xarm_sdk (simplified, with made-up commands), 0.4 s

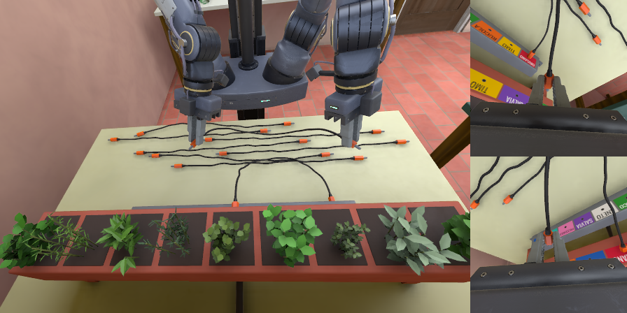R 489 -147 183, 35 -22 -91, 52 85 0, 14. L 542 220 209, 23 18 -96, -60 80 1, 14. Base. Camera 868 2 583, -61 -9 -78, -1 99 -10
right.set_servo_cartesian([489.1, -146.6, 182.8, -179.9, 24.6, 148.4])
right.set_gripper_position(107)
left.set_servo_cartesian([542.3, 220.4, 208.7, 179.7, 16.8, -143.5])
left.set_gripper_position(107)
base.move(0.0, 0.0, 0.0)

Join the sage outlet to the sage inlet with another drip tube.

right.set_servo_cartesian([540.2, -104.5, 133.7, -180.0, 24.6, 162.3])
right.set_gripper_position(0)
left.set_servo_cartesian([590.1, 225.6, 193.0, 179.9, 16.8, -159.8])
left.set_gripper_position(0)
base.move(-0.2, 0.0, 0.0)
